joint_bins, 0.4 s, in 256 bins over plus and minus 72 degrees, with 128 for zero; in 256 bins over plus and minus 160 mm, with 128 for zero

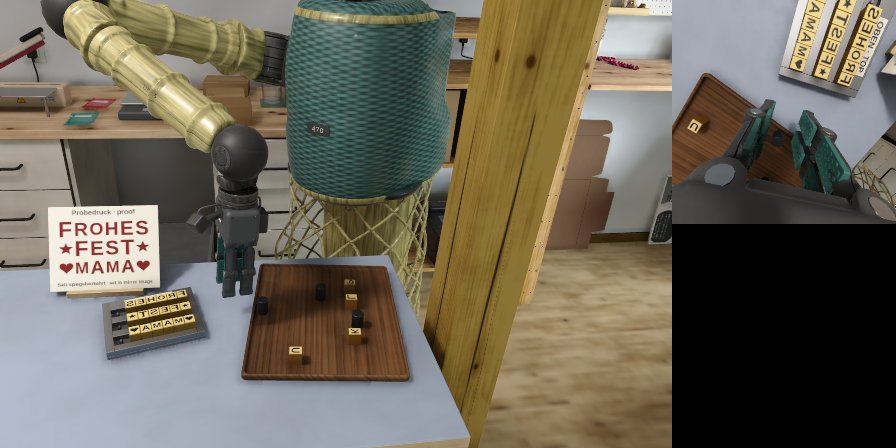R joints 109 16 67 105 -81 -72 -57, 664 104 934, 7 -5 -100, -62 -79 0, 34. Torso joints 630. Base. Camera 1269 607 1460, -79 -40 -47, -48 88 4

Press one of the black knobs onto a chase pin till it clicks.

125 127 129 129 130 131 129 78 128 128 128 128
